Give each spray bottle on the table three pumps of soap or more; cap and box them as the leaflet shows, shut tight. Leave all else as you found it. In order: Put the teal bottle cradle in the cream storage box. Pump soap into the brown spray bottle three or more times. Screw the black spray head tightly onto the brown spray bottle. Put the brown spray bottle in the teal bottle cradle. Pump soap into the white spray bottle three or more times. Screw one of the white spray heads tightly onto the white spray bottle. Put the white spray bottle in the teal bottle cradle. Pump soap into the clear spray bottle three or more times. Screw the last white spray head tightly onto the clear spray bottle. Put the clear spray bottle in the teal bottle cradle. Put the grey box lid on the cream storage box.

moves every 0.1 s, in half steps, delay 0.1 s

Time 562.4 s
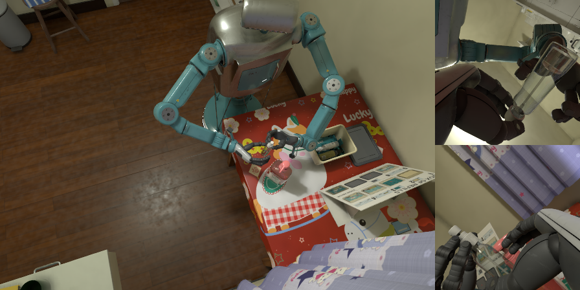C567 R562790364598497520520496402049t515515625i521578626m504579626e452758393 L567777366437454437565513425017t516470624i521437625m504440624e638759430

hold
hold
hold
hold
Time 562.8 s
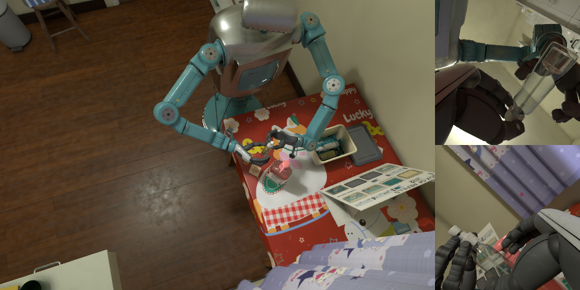C567 R562790364598497520520496402049t515515625i521578626m504579626e452758393 L567777366437454437565513425017t516470624i521437625m504440624e638759430

hold
hold
hold
hold
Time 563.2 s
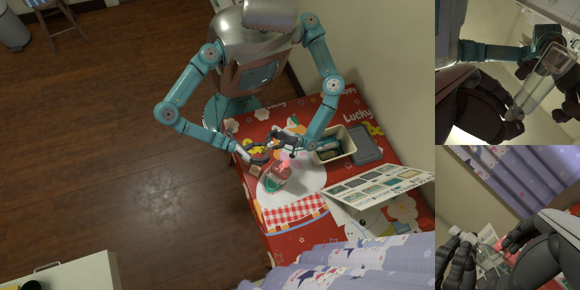C567 R562790364598497520520496402049t515515625i521578626m504579626e452758393 L567777366437454437565513425017t516470624i521437625m504440624e638759430

hold
hold
hold
Lt500482495
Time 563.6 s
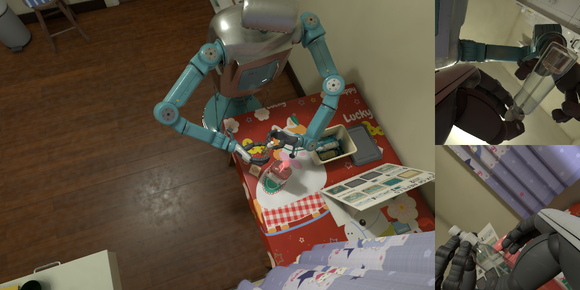C567 R562790364598497520520496402049t515515625i521578626m504579626e452758393 L567777366437454437565513425017t516470624i521437625m504440624e638759430

hold
R501500504503500497500t500507500i500494500m500494500
R504502509511500494500
R506504511512500491500i500494500m500494500
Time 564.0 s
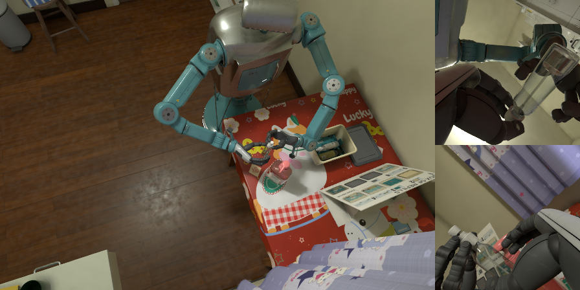C567 R562790364598497520520496402047t515516625i521577626m504578626e452758394 L567777366437454437565513425017t515470625i521437625m504440624e638759430

R505502505509500494500t500505500i500494500m500494500
Rt500505500i500494500m500494500
R500500500t500505500i500494500m500494500
Rt500505499i500493499m500493499
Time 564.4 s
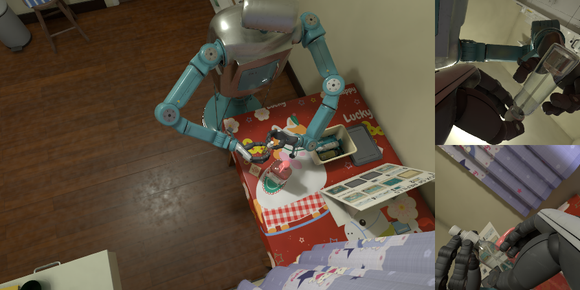C567 R563790365598491519520502402031t515523625i521569626m504570626e453759393 L567777366437454437565513425017t515470625i521437625m504440624e638759430

Rt500501499i500498499m500498499
Rt501508498i500495498m500497498
Rt501515496i500491497m500496498
Rt502521495i500488497m500494498
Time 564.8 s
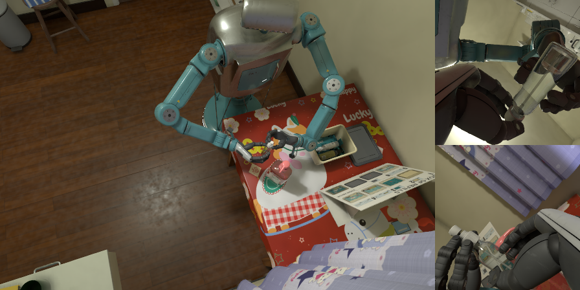C567 R563790365598491519520502402027t515524624i521567625m504567625e453759393 L567777367437454437565513425017t515470625i521437625m504440624e638759430

hold
Rt501518495i499488497
Rm500493498
Ri499487496
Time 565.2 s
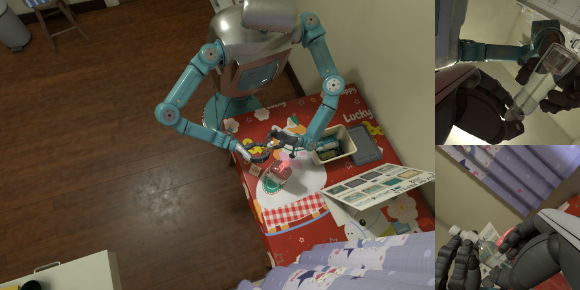C567 R563790365598491519520502402025t515527624i521566625m504567625e453759393 L567777366437454437565513425017t515470625i521437625m504440624e638759430

Lt501486496i500508498m500506498
Lt500494499i500503499m500502499
Lt500501500i500499500m500499500
Lt500501500m500499500
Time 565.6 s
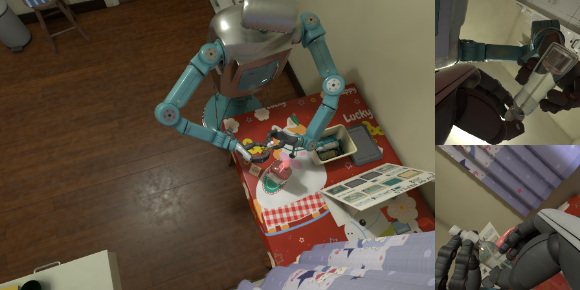C567 R563790365598491519520502402025t515526624i521566625m504567625e453759393 L567777367437454437565513425017t515470625i522436625m504439625e638759430

Lt500502500i500498500m500498500
Lt500502500i500498500m500498500
Lt500506500i500495500m500494500
Lt500509499i500490500m500488500
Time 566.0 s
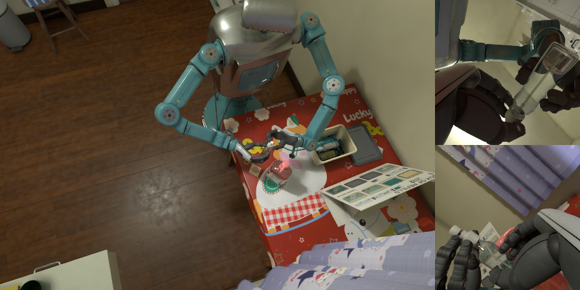C567 R563790365598491519520502402025t515526624i521566625m504567625e453759393 L567777366437454437565513425022t515472625i521434625m504437625e638759430

Li500492500
Li500496500
Lm500498501
hold
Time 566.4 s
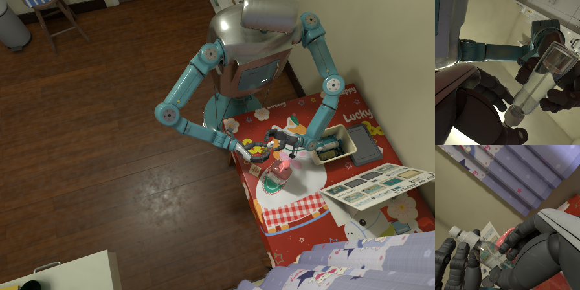C567 R563790365598491519520502402025t515526624i521566625m504566625e453759393 L567777366437454437565513425040t515481624i521425625m504426625e638759430

hold
hold
hold
R507496505495504497500 L503496503503488493500e536490515
